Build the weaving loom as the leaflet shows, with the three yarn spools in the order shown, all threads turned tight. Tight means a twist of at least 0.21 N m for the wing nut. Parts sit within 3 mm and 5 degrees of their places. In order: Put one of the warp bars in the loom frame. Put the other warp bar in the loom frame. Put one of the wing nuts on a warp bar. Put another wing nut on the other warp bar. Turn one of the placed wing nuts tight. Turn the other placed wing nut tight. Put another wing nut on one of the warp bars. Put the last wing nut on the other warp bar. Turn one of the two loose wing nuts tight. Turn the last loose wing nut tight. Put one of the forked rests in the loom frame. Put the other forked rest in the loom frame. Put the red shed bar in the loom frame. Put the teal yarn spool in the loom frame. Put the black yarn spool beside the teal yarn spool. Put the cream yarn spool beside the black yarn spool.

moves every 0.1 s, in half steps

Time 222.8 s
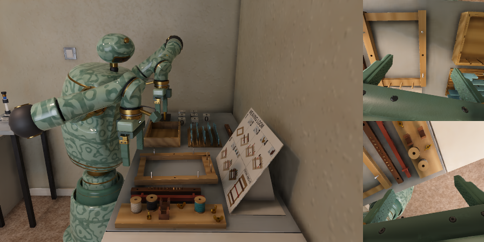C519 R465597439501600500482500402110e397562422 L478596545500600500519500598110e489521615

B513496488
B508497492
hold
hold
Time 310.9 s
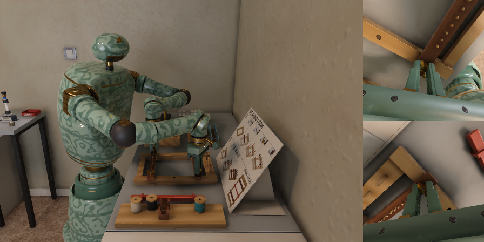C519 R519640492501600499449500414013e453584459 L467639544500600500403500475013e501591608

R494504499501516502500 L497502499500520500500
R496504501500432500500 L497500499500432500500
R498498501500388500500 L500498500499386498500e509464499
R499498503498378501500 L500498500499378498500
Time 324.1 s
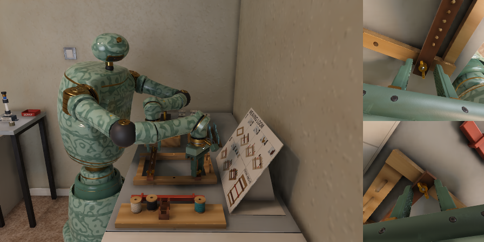C519 R518641492500600500455500411041e453585459 L467640544501600501405501470041e501590608

R500498500500380500500 L500498500499380498500e509464499
R500498500500380500500 L500498500497380499500
R498498501500378500500 L500498500498378501500
R500498500500376500500 L500498500500378500500
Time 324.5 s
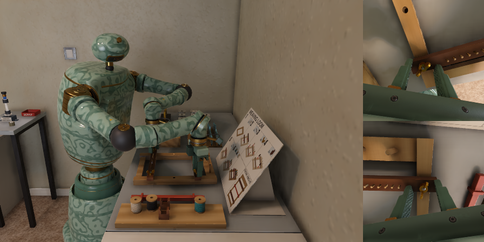C519 R518640492500600500541500409041e453589460 L467640544500600500463500407041e502582607

R500498500500378500500 L498498501500380500500e503462493
R500498500500378500500 L498498501499376498500
R499500503499380498500 L498498501499378498500
R498498501499378498500 L500498500500378500500
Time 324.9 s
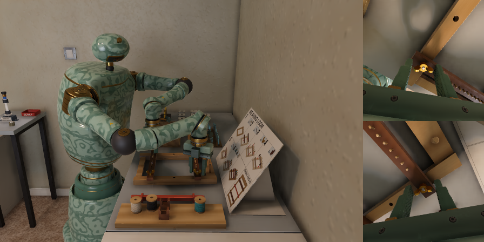C519 R518640492500600500593500465041e453593461 L467640544501600500540500409041e503573606

R498498501500378500500e498526511 L500498500498380501500e497466495
R501498502500378500500 L500498500499378498500
R501500502500386500500 L498498501500386500500
R499498498500428500500 L498498501500428500500
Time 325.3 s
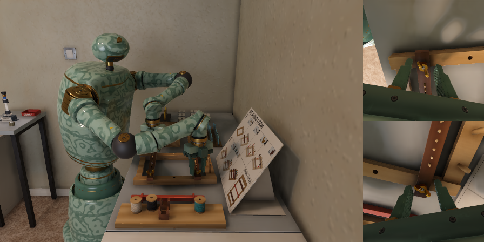C519 R518640492500600500581500559041e453598463 L467640544501600500599499483041e502565604

R497498499499474498500 L500498500500474500500
R498500501 L500500500
hold
hold
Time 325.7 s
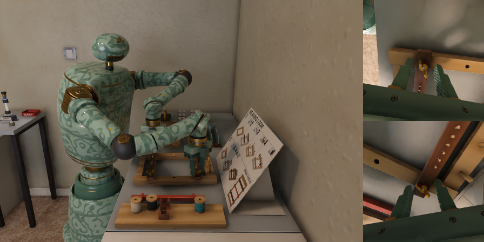C519 R518640492501600500574500568041e452599463 L467640544500600500600500495041e502563604

hold
R498498501500550500460 L498498501500550500460
R498498501502600499500 L498498501500600500500e506540513
R500498500502620499500 L498500501500622500500
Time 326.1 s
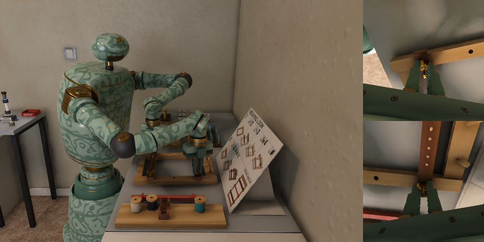C519 R518640492501600500596499528013e452597462 L467640544500600500587500451013e502567605

R500500500502622499500 L499500498501622502500
R500500500500624500500 L497500499501622502500
R497500499501622502500e501486494 L497500499500622500500
R497500499502622499500 L498500501500624500500
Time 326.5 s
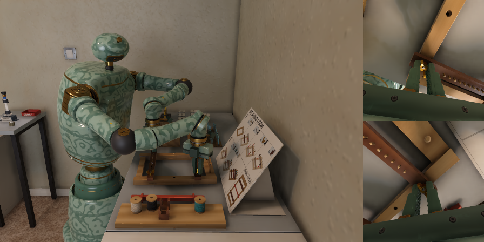C519 R518640492501600500582499442013e453593461 L467640544500600500515500401013e503575607

R497500499502622499500 L500500500501622502500e497546507
R497500499502624499500 L500502500501622502500
R497500499500620500500 L499502498501620502500
R497500499500622500500 L499502498500622500500
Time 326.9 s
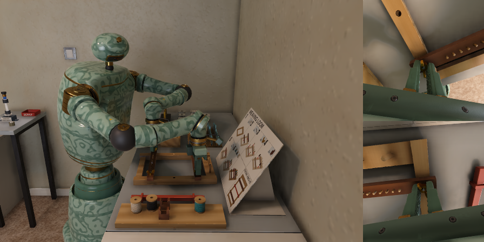C519 R518640492501600499506499400013e453588459 L467640544500600501432501426013e502584608

R498500501500622500500 L497502499500622500500e492546503
R497500502502622499500 L497502499501622502500
R496500501502606499528 L497502499501606502528
R497500502500524500500 L497502499500524500500
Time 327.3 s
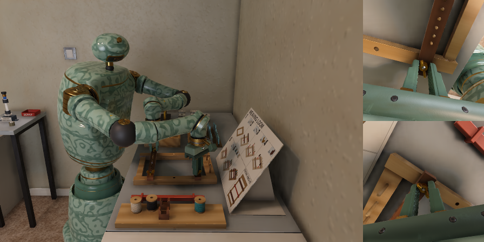C519 R518640492501600499437500422019e453584458 L467640544501600501400501491019e500592608

R498500501500434500500 L497502499498434501500e503488501
R500498500501388502500 L500498500498388501500
R500498500500378500500 L500498500499378498500
R498498501500378500500 L500498500499378498500
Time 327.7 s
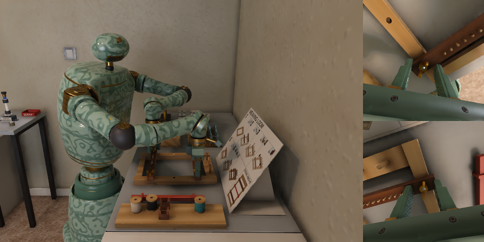C519 R518640492501600500508500400041e453587459 L467640544501600500434501424041e502586608

R498498501500378500500 L498498501500378500500e505462497
R501498502500378500500 L498498501500378500500
R501500502498378501500 L500498500500378500500
R498498501497376499500 L500498500499378498500
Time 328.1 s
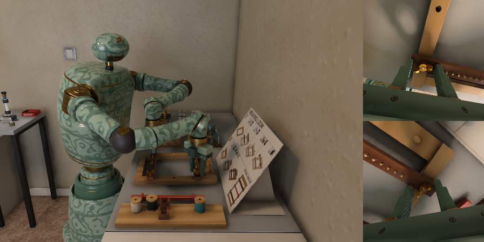C519 R518641492500600500583500444041e453591460 L467640544500600500518500402041e503577607

R498498501499378498500e498526508 L500498500499378498500e501464494
R500498500500378500500 L498498501499378498500
R500500500500378500500 L498498501498378501500
R498498501500378500500 L500498500498378501500
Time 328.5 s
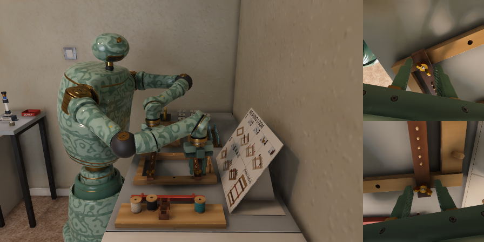C519 R518640492501600501595499530041e452596462 L467640544500600500588500453041e503569606

R498498501497394499460 L500498500500394500460
R500498500499478498500 L498498501500478500500
R500500500500568500500 L497500499500568500500e503530505
R500500500500612500500 L500500500500612500500
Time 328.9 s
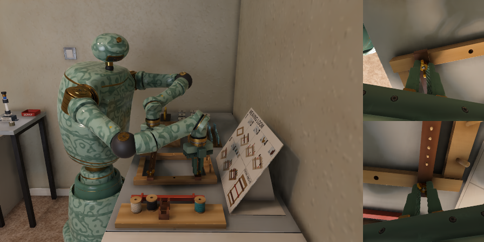C519 R518640492501600500596499528013e452597462 L467640544500600500587499452013e502567605

R498500501500622500500 L498500501501622502500
R497500499502624499500e500486493 L498500501501624502500
R497500499502622499500 L499500498501624502500
R497500499500622500500 L499502498500622500500e499546506
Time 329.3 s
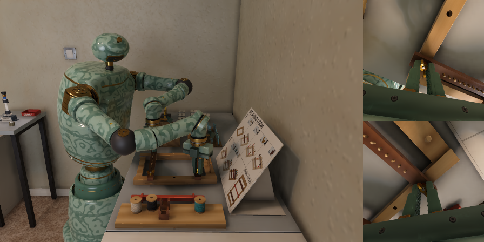C519 R518640492501600500582499442013e452593461 L467639544500600500515500401013e503575607

R497500499500624500500 L499502498500624500500
R497500499502622499500 L499502498500622500500
R497500499502622499500 L499502498500622500500e493546504
R497500499500622500500 L499502498501622502500
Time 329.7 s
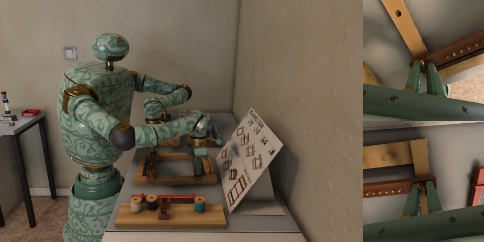C519 R518640492501600499505499400013e453588459 L467639544501600500432501427013e502584608

R497500499500622500500 L499502498501622502500
R496500501502622499500 L499502498500620500500e489546502
R496500501502606499528 L499502498500606500528
R496500501501524502500 L499502498500524500500
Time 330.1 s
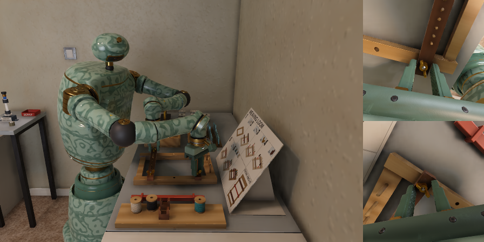C519 R518641492501600499435500424041e453584458 L467640544501600501400501494040e500592608

R500498500500432500500 L497502499498432501500
R500498500500388500500 L498498501497388499500e509468499
R498498501500378500500 L500498500499378498500
R500498500500376500500 L500498500500378500500
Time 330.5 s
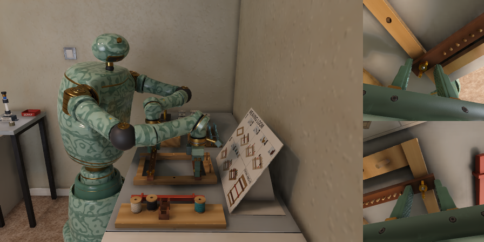C519 R518640492501600500497500400041e453587459 L467640544501600500427501432041e502586608

R500498500500378500500 L500498500500378500500
R499498503500378500500 L498498501499378498500e503462498
R499500503500378500500 L498498501499378498500
R500498500497378499500e499526510 L498498501500378500500
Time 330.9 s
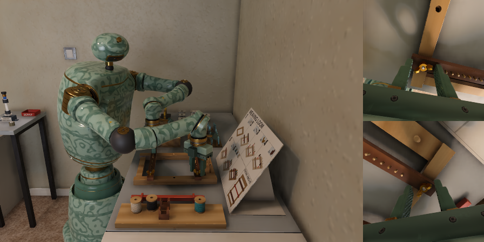C519 R518640492501600501583500444041e452591460 L467640544501600500518500402041e503577607

R500500500497378499500 L500498500500378500500
R498500501500378500500 L500498500499378498500
R498498501500380500500 L497498499499380498500
R498498501500378500500 L497498499498380501500e497466495
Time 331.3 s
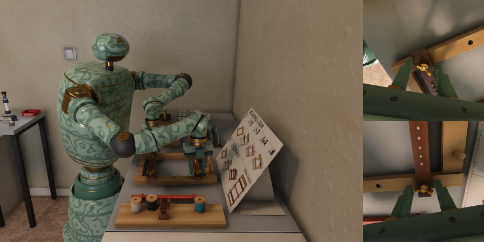C519 R518640492501600501595499530041e452596462 L467640544501600500588499453041e502568605

R500498500499388498500 L500498500498388501500
R500498500499428498500 L501498502500426500500
R498498501498472501500
L498500501500496500500
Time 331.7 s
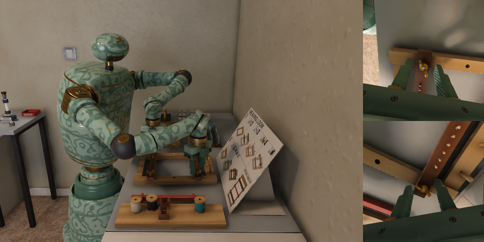C519 R518640492500600500573500568041e452598463 L467640544500600500600500495041e502563604

hold
hold
R500500500501546497460 L499498498500548500460
R500500500499590498500 L499498498500596500500
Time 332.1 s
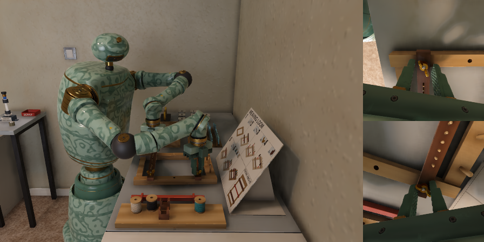C519 R518641492501600500581500558024e452598463 L467640544500600500598500482032e502565605

R500498500500608500500 L498500501500614500500e504544507
R497498499500610500500 L501500502500616500500
R497498499500610500500e501486494 L500500500500616500500
R497498499500610500500 L500500500500616500500
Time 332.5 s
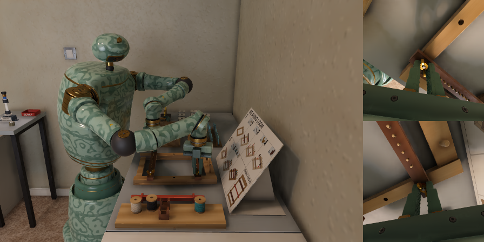C519 R518641492501600499598499482013e453594461 L467640544500600500551500414013e503573606

R498498501500608500500 L499500498500614500500
R498498501500608500500 L499500498500614500500e497544507
R498498501500610500500 L499502498500616500500
R498500501500610500500 L501502497500616500500
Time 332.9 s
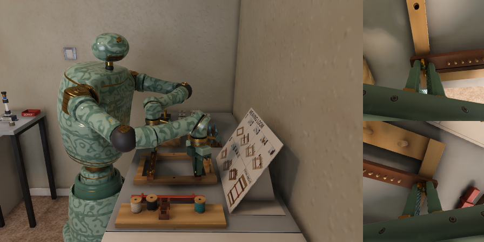C519 R518641492500600499547499412013e453590460 L467640544500600500460500408013e502581608

R498500501500610500500 L501502497500616500500
R498500501500606500500 L499502496498612501500e493544504
R497500502500586500500 L499502496498590501500
R497500502500566500500 L498502497500568500500
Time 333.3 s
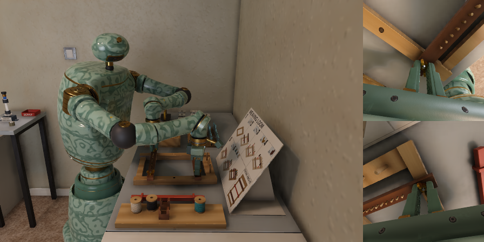C519 R518640492500600499480499402013e453586459 L467640544500600500409500458013e501588608

R497500502500546500500 L498502497500548500500
R497500502500532500500 L498502497498534501500
R497500502501522502500 L498502497498520501500
R497500502501512502500 L498502497498512501500
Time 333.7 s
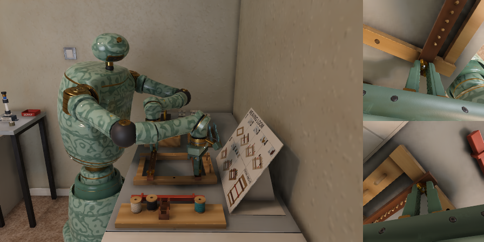C519 R518640492500600499461499408013e453585459 L467640544501600501403501477013e501590608

L498502497498508501500
R497500502500506500500 L498502497498506501500
L498502497498506501500
R497500502501506502500 L498502497498506501500
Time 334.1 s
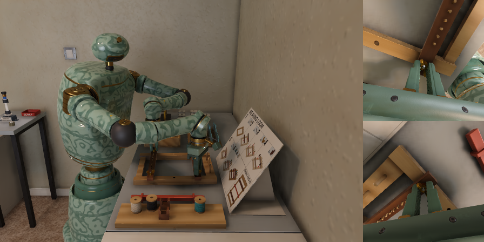C519 R518640492500600499459499409013e453585459 L467640544501600500402501480013e501590608

hold
hold
R497500502500502500517 L498502497498502501517
hold
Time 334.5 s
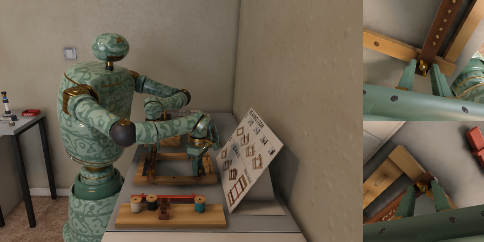C519 R518641492500600499457499410030e453585459 L467640544500600500402500481030e501590608

hold
hold
R499492498 L499492503
R496466493 L502464506500498500500e507476503
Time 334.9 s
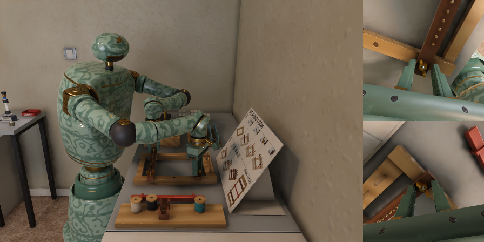C519 R518640492500600500457499410030e453584459 L467639544500600500402500481030e501591608

R489438483500496500500 L508436516500494500500
R469434453500486500500 L526434550500480500500
R450450420501478502500 L544446586500466500500
R438474402501474502500 L555468605500456500500
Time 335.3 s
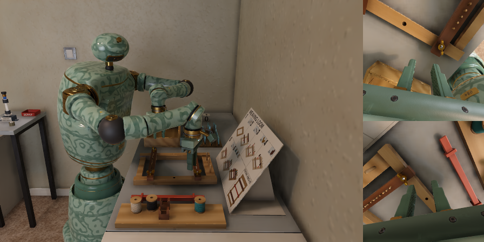C519 R510628479500600500467500405030e446578451 L474626557500600499407500464030e505579620

R434492395500470500500e418510441 L556484611500454500500
R432500392500470500500 L557492616501454502500
R433502393498470501500 L558494618503454501500e471494638
R435508397498472501500 L554494620503452501500
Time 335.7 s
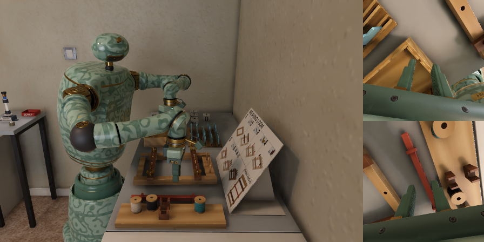C519 R496628456501600499489499401030e428580439 L487624581500600499424499435030e502576649

R440516405500474500500 L552494619503452501500
R458528432500482500500 L546494618503454501500
R475536462500490500500 L539494615502456499500
R491526487498496501500 L528496594500464500500
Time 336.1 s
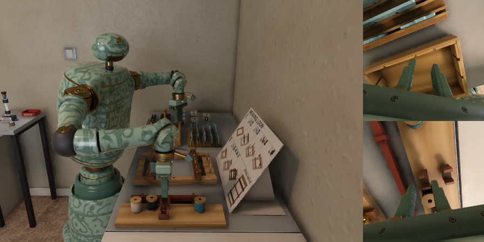C519 R488634444501600500501500400030e416582435 L496623605501600499449499414030e488574675

L517498570501474502500
L508500538503486501500
L502500513
L499500503
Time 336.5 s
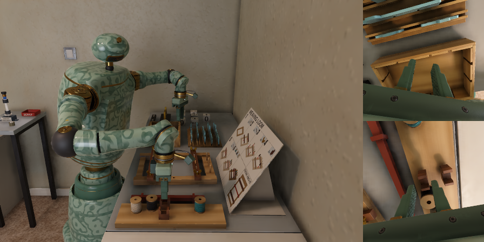C519 R488634444500600499501499400030e416582435 L498623612500600499456499410030e481574683

hold
hold
hold
R499522498502500499500
R499544498503498501500
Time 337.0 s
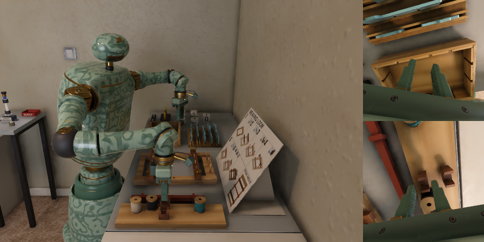C519 R488636444501600499501499400030e416583435 L498623612500600500456500410030e482574683

R500552500
R500544500
R498524501
hold
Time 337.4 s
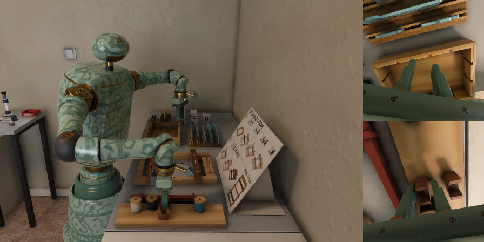C519 R488645444500600500502500400030e416587436 L498623612500600500456500410030e482574683

hold
R500500500500500500470
hold
hold
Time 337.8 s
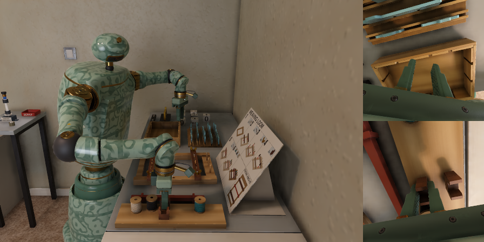C519 R488645444500600500502500400017e416587436 L498623612500600500456500410030e482574683

hold
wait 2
R498464501
R498426504
R500400522
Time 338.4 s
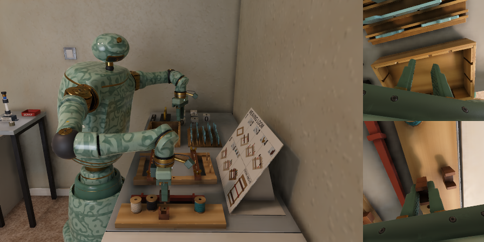C519 R488635444500600500501500400017e416584435 L498623612500600500456500410030e482574683

R500400548
R502424580
R502454609
R503482625500498500500
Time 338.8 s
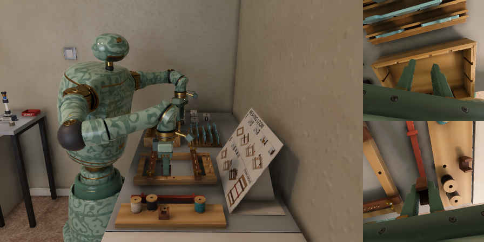C519 R489621463501600500502500400017e421577436 L498623612500600500456500410030e482574683

R503494629
R502500628503498501500
R503500629
R504500627501498502500
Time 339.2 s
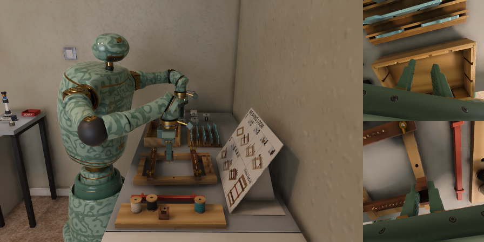C519 R490621490500600500503500400017e434576442 L498623612500600500456500410030e482574683

R503500629
R502500628500498500500
R504500627e576498569
R504500627502498499500e575500578
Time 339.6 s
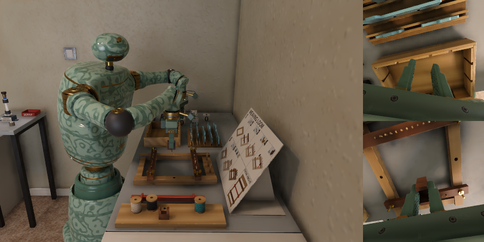C519 R491621518500600500504500400017e451574455 L498623612500600500456500410030e482573683

R503502625502498499500e569498584
R504510624502498499500e565500592
R505518614e552508588
R500532581502498499500e534522564
